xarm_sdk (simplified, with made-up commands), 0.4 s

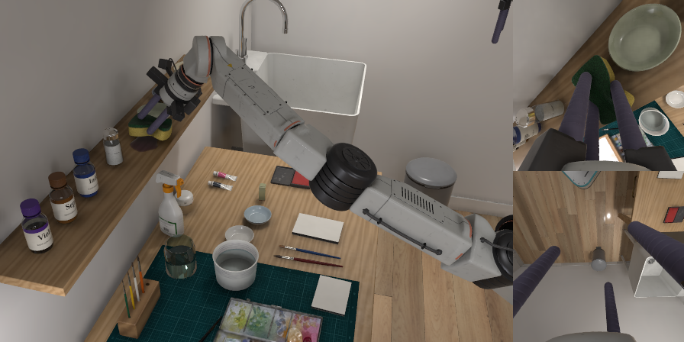R 485 -239 608, 0 0 -100, 0 100 0, 116. L 751 717 468, 45 46 -77, 34 -88 -32, 36. Camera -304 1072 1075, 70 -44 -57, -52 -85 2
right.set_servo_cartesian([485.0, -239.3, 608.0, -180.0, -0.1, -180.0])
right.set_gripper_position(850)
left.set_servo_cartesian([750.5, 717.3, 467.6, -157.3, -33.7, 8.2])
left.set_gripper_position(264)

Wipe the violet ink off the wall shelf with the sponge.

right.set_servo_cartesian([484.7, -239.7, 608.1, -180.0, 0.0, -180.0])
left.set_servo_cartesian([750.3, 716.9, 459.4, -157.2, -33.9, 8.1])
left.set_gripper_position(251)
